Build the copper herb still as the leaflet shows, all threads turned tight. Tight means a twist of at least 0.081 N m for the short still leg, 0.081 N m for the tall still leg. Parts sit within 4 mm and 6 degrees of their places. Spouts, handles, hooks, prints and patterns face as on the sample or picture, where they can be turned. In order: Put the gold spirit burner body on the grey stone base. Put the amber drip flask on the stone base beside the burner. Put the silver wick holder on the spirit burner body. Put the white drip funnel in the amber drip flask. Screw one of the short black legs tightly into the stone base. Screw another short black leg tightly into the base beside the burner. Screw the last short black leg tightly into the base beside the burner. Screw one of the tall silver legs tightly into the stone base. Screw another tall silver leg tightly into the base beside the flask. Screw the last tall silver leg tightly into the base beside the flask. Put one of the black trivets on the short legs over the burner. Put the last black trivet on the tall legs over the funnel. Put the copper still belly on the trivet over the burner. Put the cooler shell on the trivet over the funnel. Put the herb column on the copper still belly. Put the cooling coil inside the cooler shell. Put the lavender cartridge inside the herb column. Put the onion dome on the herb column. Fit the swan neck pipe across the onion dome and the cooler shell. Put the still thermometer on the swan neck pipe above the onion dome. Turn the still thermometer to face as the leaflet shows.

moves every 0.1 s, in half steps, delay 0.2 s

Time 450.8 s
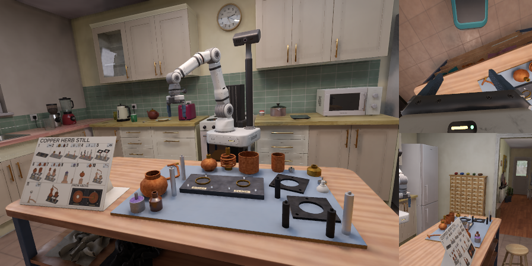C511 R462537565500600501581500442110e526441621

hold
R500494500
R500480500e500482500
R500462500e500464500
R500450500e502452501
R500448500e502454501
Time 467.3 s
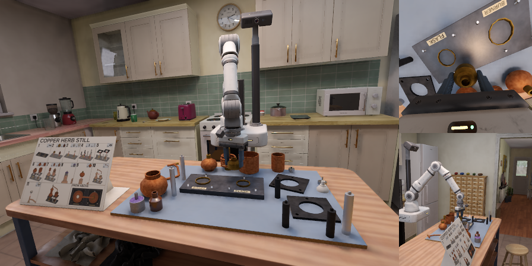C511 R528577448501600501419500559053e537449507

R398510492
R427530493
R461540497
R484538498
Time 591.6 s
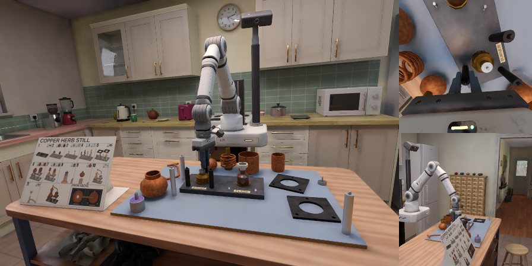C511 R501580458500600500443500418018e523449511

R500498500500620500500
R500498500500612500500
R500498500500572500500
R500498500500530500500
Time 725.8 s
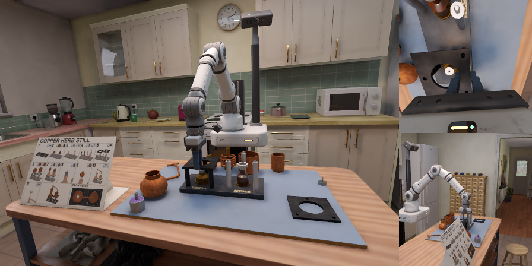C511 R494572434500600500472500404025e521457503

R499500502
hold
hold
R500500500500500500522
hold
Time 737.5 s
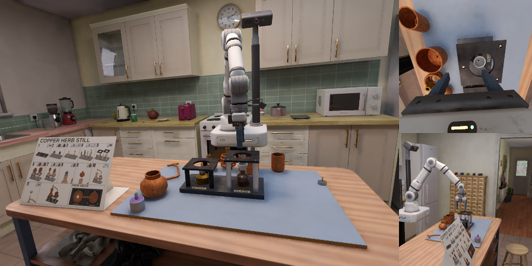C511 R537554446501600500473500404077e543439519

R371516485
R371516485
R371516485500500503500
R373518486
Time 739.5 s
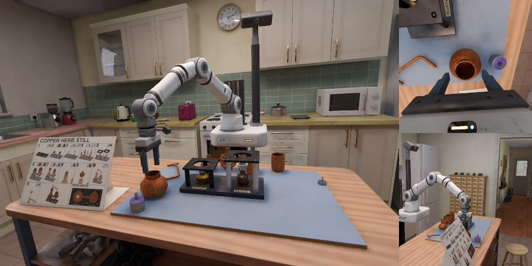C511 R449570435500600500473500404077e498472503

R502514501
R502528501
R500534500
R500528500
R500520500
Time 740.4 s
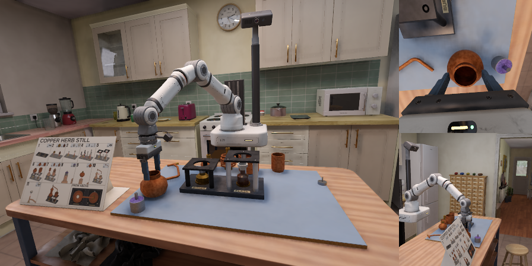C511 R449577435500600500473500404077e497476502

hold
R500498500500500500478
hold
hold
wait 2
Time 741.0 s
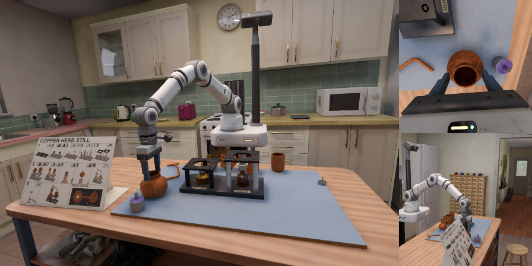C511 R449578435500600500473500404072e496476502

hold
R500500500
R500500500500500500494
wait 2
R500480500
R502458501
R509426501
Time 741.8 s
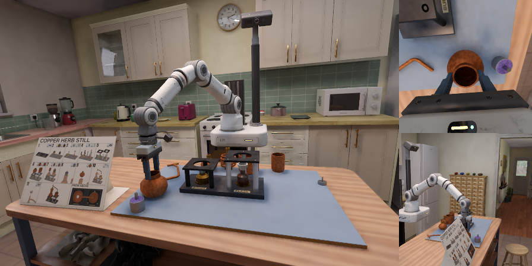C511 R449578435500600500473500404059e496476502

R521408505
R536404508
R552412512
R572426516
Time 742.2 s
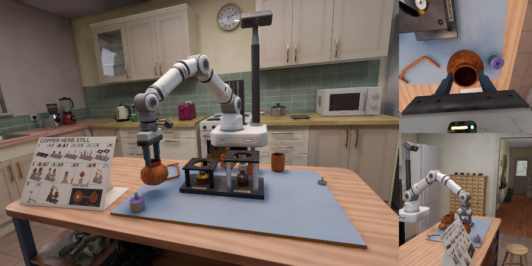C511 R452563435500600500473500404059e499469505

R587438519
R604452522
R615460525
R621466527
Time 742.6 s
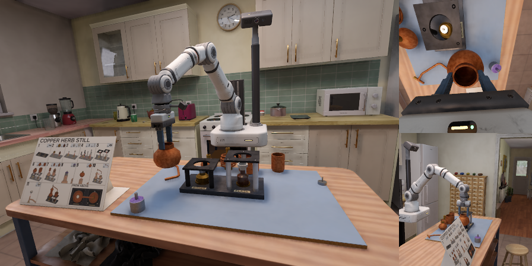C511 R467549439499600500473500404059e509455511

R616472526
R594494520
R566518515
R534534507
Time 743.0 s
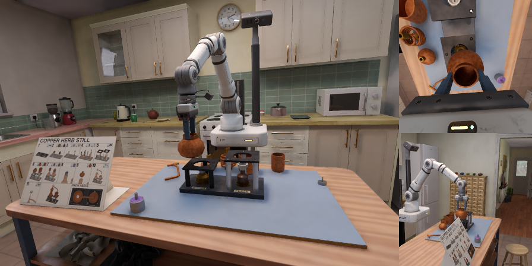C511 R491543444499600500473500404059e523443519

R515534503
R503524502
R499512502
hold
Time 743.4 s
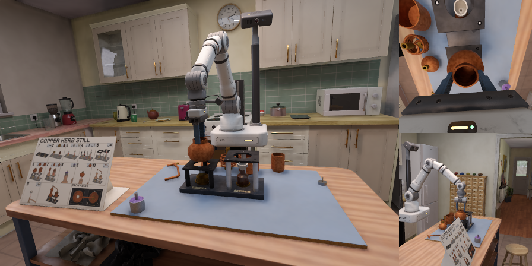C511 R498549445500600500473500404059e527442519

R500500500
hold
hold
hold
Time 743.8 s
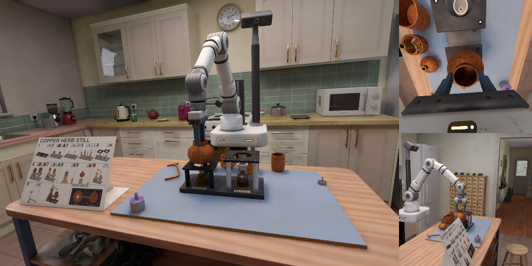C511 R498551445500600500473500404059e526442518

R500500503
R500504503
R502508501
R500508500
R500508500
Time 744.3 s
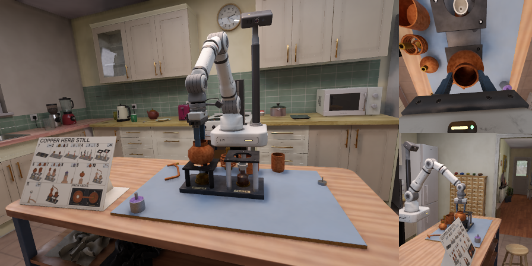C511 R498551446500600500473500404059e526443518

R499506502
R499508502
R500506500
R502504501
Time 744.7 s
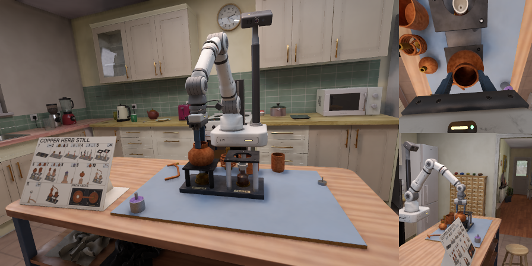C511 R498553445500600500473500404059e526443517

hold
hold
hold
hold
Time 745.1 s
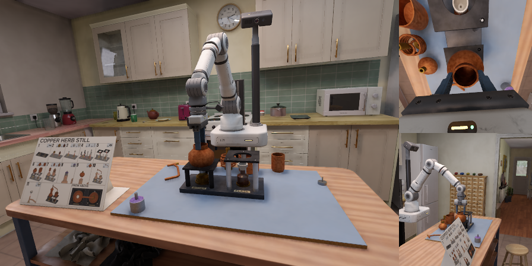C511 R498555446500600500473500404059e526444517

R500500500500500500540
R500500500500500500540
R500500500500500500540
R500500500500500500540
R500500500500500500534
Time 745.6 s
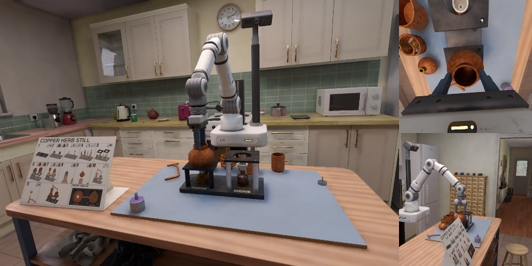C511 R498555445500600500473500404071e526444517

hold
hold
hold
hold
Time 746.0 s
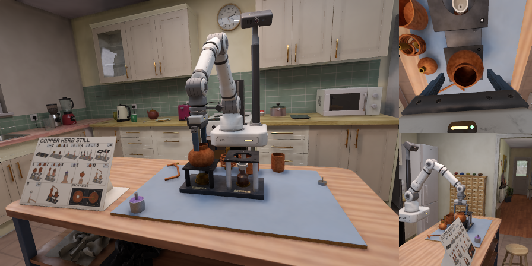C511 R498555445500600500473500404107e526444517

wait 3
R499488502
R499468502
R508448506
R522440511
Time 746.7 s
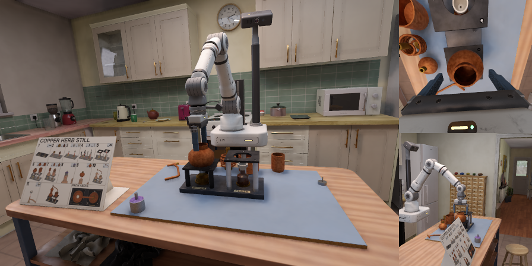C511 R498553445500600500473500404110e526444517

R547460523
R576498541
R600528553
R609540557
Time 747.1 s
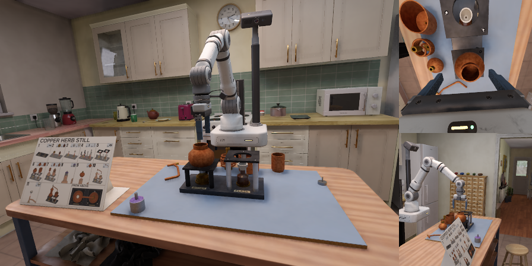C511 R504544449499600500473500404110e530439523

R609544557
R608544559
R608544559
R608544559
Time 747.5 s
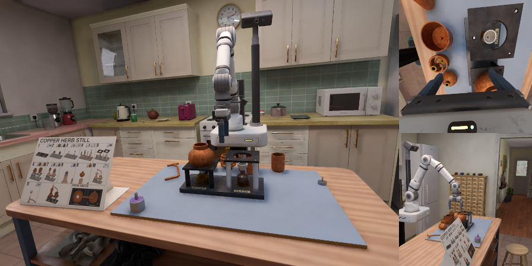C511 R526553461499600500473500404110e538434529

R598548552
R580554542
R554554528
R527548514
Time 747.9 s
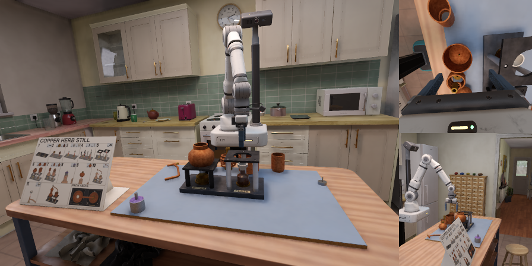C511 R547562472499600500473500404110e547432532

R508532506
R500514500
R500502500
hold
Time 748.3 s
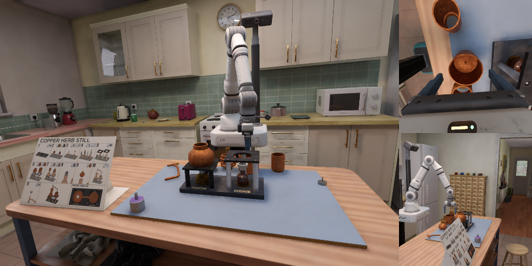C511 R552571475499600500473500404110e550435527

hold
hold
R500516500
R500534500
R501544498
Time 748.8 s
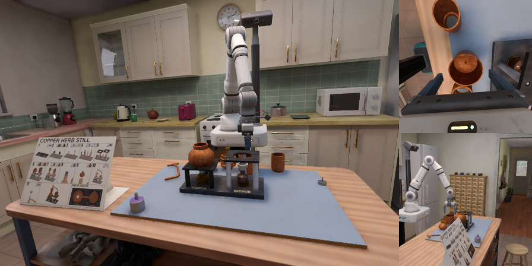C511 R552571475500600500473500404110e550435526

R501540498
R500528500
R500518500
hold
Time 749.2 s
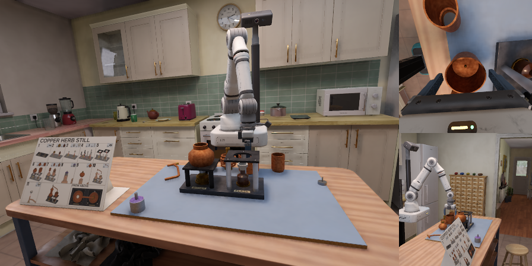C511 R552579475500600500473500404110e550439520

hold
hold
R499500502500500500478
hold
R500500500
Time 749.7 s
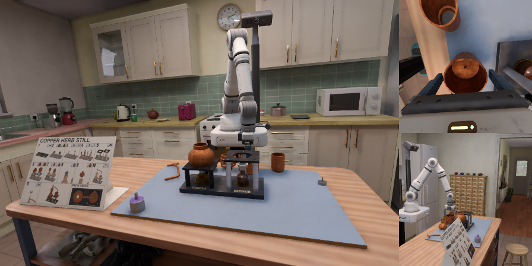C511 R552581475500600500473500404110e550440518

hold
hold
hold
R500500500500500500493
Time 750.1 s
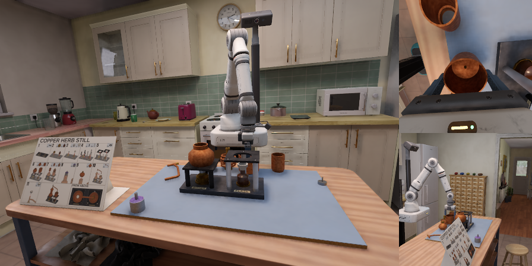C511 R552581475500600500473500404093e550440518

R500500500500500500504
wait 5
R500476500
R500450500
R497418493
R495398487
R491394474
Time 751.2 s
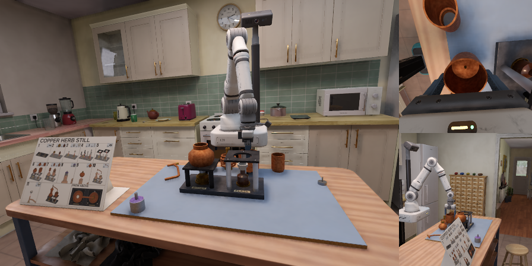C511 R552576474500600500473500404093e550438522

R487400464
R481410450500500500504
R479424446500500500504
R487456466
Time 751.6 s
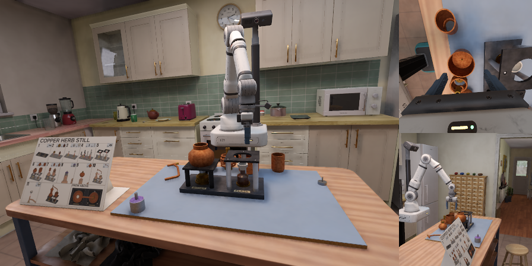C511 R550556470500600500473500404087e549431535

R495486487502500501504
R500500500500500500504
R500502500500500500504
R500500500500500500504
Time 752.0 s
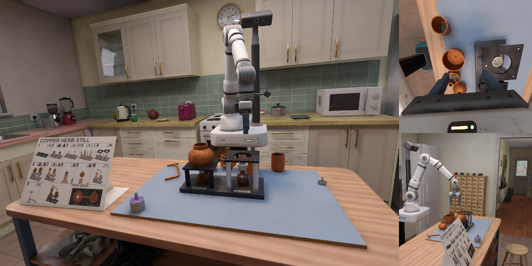C511 R548545463499600500473500404078e548430536

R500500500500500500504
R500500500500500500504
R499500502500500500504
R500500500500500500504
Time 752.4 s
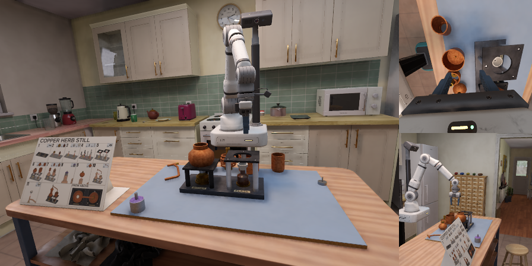C511 R548546462499600500473500404066e548430536

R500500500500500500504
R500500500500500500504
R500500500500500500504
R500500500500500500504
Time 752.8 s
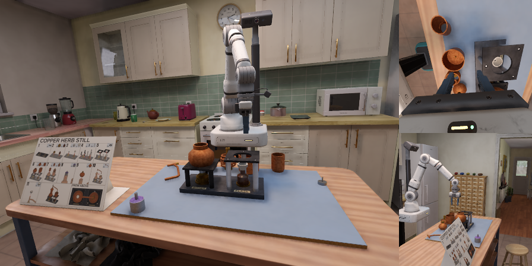C511 R548546463499600500473500404054e548431536

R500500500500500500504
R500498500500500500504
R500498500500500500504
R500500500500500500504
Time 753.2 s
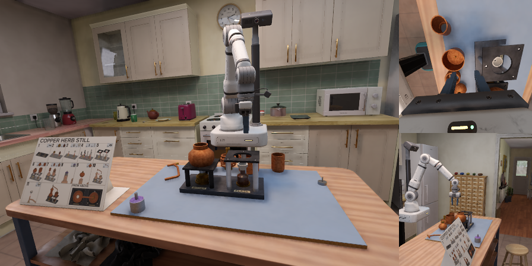C511 R548546462499600501473500404042e548431536

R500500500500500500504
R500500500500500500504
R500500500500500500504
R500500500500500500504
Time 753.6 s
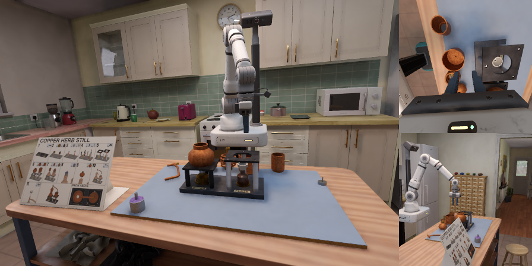C511 R548546462499600501473500404030e548431536

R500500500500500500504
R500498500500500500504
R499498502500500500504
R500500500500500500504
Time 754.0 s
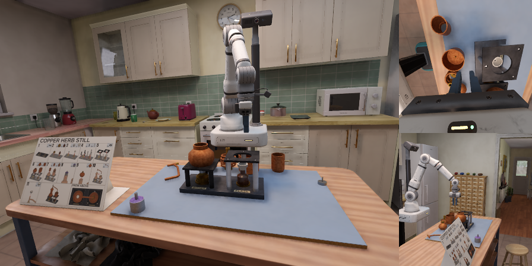C511 R548546462499600501473500404018e548431536

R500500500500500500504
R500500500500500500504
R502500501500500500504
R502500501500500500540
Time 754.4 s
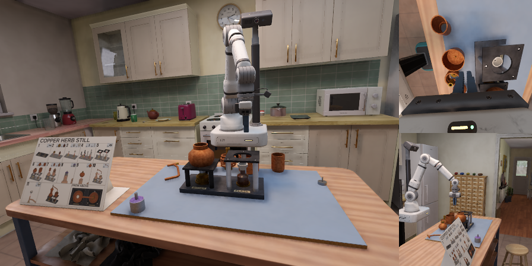C511 R548546462499600501473500404006e548431536

R503510507500500500540
R505524513500500500540
R509548526500500500540
R513570536500500500540
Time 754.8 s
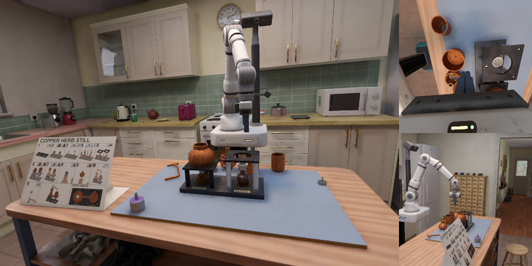C511 R548546463499600501473500404003e548431536

R518584544500500500540
R518584544500500500540
R513570534498500499540
R507550517498500499540
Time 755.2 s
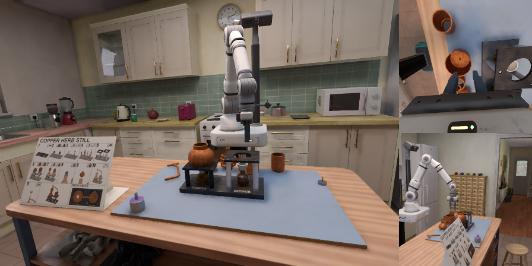C511 R550559470499600501473500404039e549432532

R503528507500500500540
R502512501500500500540
R500502500500500500535
hold
